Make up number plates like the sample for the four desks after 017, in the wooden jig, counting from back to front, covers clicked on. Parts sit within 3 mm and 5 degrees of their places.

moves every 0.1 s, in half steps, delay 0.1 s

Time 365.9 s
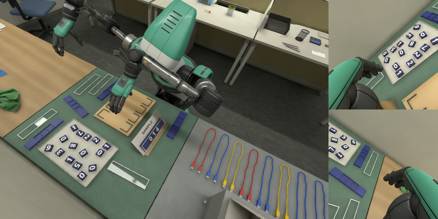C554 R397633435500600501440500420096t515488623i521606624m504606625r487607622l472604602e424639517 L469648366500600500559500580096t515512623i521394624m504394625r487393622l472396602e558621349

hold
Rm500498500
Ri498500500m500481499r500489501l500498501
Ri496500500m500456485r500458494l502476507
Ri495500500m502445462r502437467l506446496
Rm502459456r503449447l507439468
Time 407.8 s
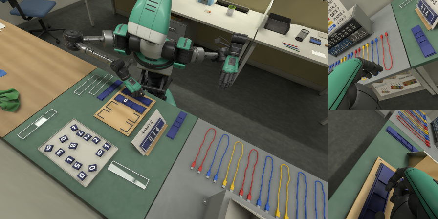C554 R476699420499600500585501447026t516519606i516575607m506543574r490540564l478540558e383645474 L599654419500600500526500597096t515512623i521394624m504394625r487393622l472396602e625667495

R413466431500560502500
R398478422500568500500l500499501
R395484417500572500500
R395490417500574502500
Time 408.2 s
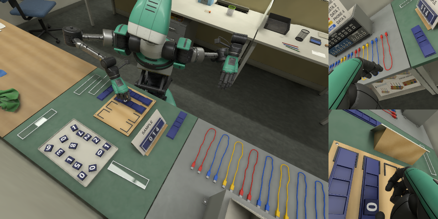C554 R459693407499600501556501417026t516519606i516575607m506544574r490540566l479539559e380643480 L599654419500600500526500597096t515512623i521394624m504394625r487393622l472396602e625667495

R395494417499574502500e505488497
R395498417499574502500
R395500417499574502500
R395506417499576502500
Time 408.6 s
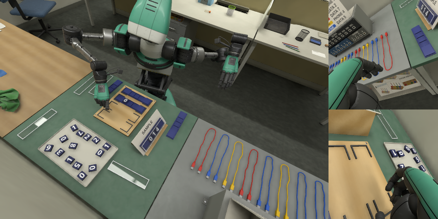C554 R438691390499600501509501400026t516519606i516575607m506544574r490540566l478539559e381642480 L599653419500600500526500597096t515512623i521394624m504394625r487393622l472396602e625667495

R394510415499576502500e522492457
R395516417499574502500e530494447
R395518417499574502500e535498442
R402522421499570502500e540502438
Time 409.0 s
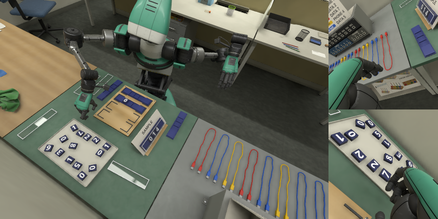C554 R417693374499600501459501409026t516519606i516575607m506544574r490540566l478539559e385641472 L599654419500600500526500597096t515512623i521394624m504394625r487393622l472396602e625667495

R412526429499562502500
R433530447499548502500
R454530464499534502500
R474520480499520502500
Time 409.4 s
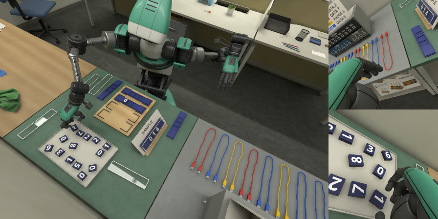C554 R401698361499600501427500432026t516519606i516575607m506544574r490540566l478539559e392643461 L599654419500600500526500597096t515512623i521394624m504394625r487393622l472396602e625667495

R489510490
hold
hold
hold
hold
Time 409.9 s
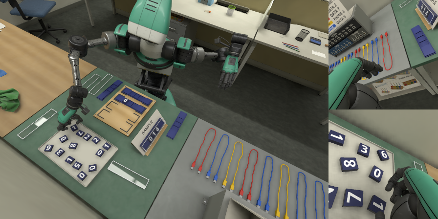C554 R398700359498600500423499436026t516519606i516575607m506544574r490540566l478539559e395644458 L599653419500600500526500597096t515512623i521394624m504394625r487393622l472396602e625667495

hold
R500516500
R500532502500498500500
R500534502
R500520500
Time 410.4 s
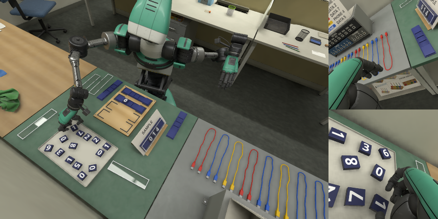C554 R398703359498600500424499436026t516519606i516575607m506544574r490540566l478539559e395646457 L599654419500600500526500597096t515512623i521394624m504394625r487393622l472396602e625667495

R500508500
hold
hold
R498500500
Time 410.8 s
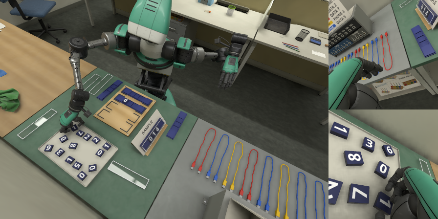C554 R398706359498600500424499435026t516519606i516575607m506544574r490540566l478539559e394647457 L599654419500600500526500597096t515512623i521394624m504394625r487393622l472396602e625667495

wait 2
Rt500503500i500497500
Rt501505500i501495500
hold
Ri501495500
Ri500495500
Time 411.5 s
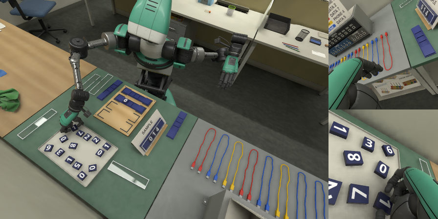C554 R398706359498600500424499435020t517523606i517571607m506544574r490540566l478539559e394647457 L599654419500600500526500597096t515512623i521394624m504394625r487393622l472396602e625667495

Rt500501500i500495500
Rt500503500i500495500
Rt500504500i500495500
Rt500501499i500499499
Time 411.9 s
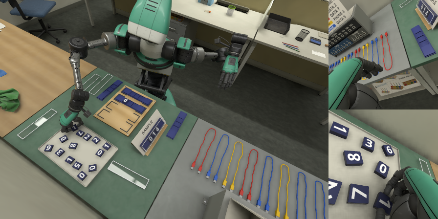C554 R398706359498600500424499435015t517524607i517565608m506544574r490540566l478539559e394647457 L599654419500600500526500597096t515512623i521394624m504394625r487393622l472396602e625667495

Rt500503498i501497498m500500498r500500499l501500499
R500498500m500500497r500500497l501501498
R500480500t500504499i501494498m500500497l501500497
R505460503500498500500t500504499m500500497r500500497e500480506
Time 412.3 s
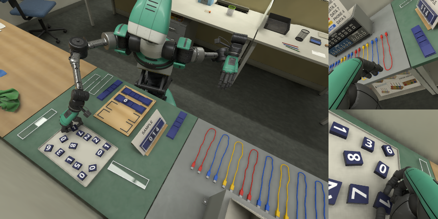C554 R398706359498600500424499435014t517526606i518566608m506544572r490540564l479539558e394647457 L599654419500600500526500597096t515512623i521394624m504394625r487393622l472396602e625667495

R521446519498484500500t500505498i501493497m500500497r500500497l500500498e485470524
R543446541498468500500i501492497m500500497r500500497l500500498
R565454564496448501500t500507497m500500497r500500497l500501498
R584466580496436499500
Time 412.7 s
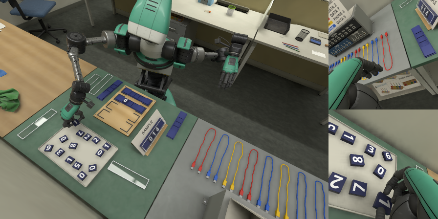C554 R404696364498600499434498425014t517526607i517566608m506544568r490540561l479539555e391642462 L599653419500600500526500597096t515512623i521394624m504394625r487393622l472396602e625666495

R594476588496428499500m500500497r500501497l501501498e448502583
R596484589496426499500e457502577
R599490591496424501500m500500497l500501498
R599494591496424501500
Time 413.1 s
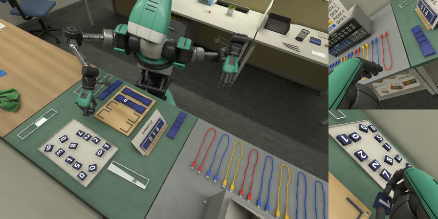C554 R422692381499600495477495403014t517526607i517566608m506544565r490540558l479541553e382642477 L599654419500600500526500597096t515512623i521394624m504394625r487393622l472396602e625667495

R599498591494424501500i502491496m500501498r499501499l500501499
R597502591494424501500
R597506591494424501500e488510534
R596510589496426501500r500501499l500500499
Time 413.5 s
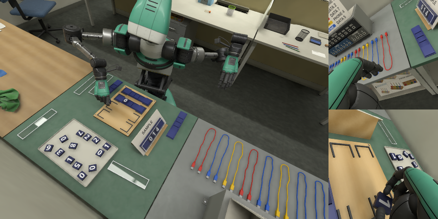C554 R442692399500600491528491404015t517526607i518566608m506545563r490541557l479542552e377645488 L599653419500600500526500597096t515512623i521394624m504394625r487393622l472396602e625667495

R598514589497426503500
R596518587495426503500
R588524579495432503500
R575528568496442501500e504502483
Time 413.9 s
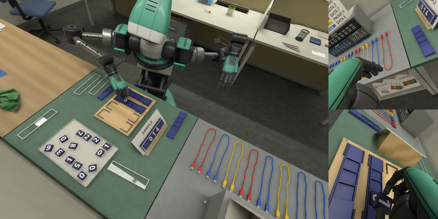C554 R461695416502599488571490430015t517526607i518566608m506545563r490542556l478542551e376647491 L599654419500600500526500597096t515512623i521394624m504394625r487393622l472396602e625667495

R556528550498458500500
R535522533498474500500
R516512517500488500500
R506506507
